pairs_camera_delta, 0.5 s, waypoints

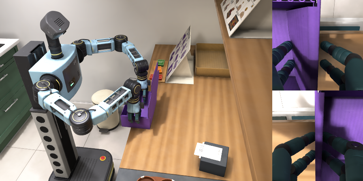R -4 163 1372, 7 82 57, 19 -58 79, 3, tips 19 -8 130, 19 11 130, -19 10 131, -19 -8 131. L 44 38 1579, 6 82 57, 20 -57 80, 43, tips 19 12 131, 19 -48 131, -19 -48 131, -19 12 131. Base. Camera 1838, -6 -82 -58

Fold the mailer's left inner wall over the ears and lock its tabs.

R: position x=+0 y=+4 z=+2 rotation rx=+0.0 ry=-0.2 rz=+0.0 grip=-3 thumb thumb_x=+0 thumb_y=+18 thumb_z=-9 index index_x=+0 index_y=-33 index_z=-22 middle middle_x=+0 middle_y=-33 middle_z=-22 ring ring_x=+0 ring_y=+34 ring_z=-25 | L: position x=+1 y=-4 z=+4 rotation rx=+0.1 ry=+0.0 rz=+0.0 grip=-18 thumb thumb_x=+0 thumb_y=-9 thumb_z=-2 index index_x=+0 index_y=+11 index_z=+1 middle middle_x=+0 middle_y=+11 middle_z=+1 ring ring_x=+0 ring_y=-12 ring_z=-4 | base forward=+0 left=+0 turn_left=+0.0
